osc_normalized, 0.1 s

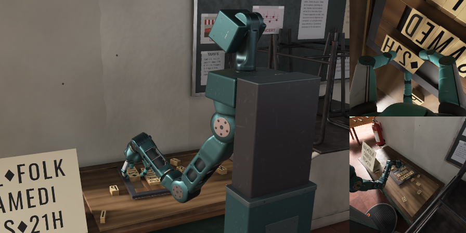R 623 130 55, 35 -4 -94, -93 11 -35, 59, tips 0 -38 153, 33 19 152, -33 19 152. Base. Camera -847 669 765, 86 -43 -28, -45 -89 1

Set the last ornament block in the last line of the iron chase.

[0.000, -0.003, 0.034, 0.000, 0.000, 0.000, 0.17, 0.000, 0.000, 0.000, 0.000, 0.000, 0.000, 0.000, 0.000, 0.000, 0.000, 0.000, 0.000]
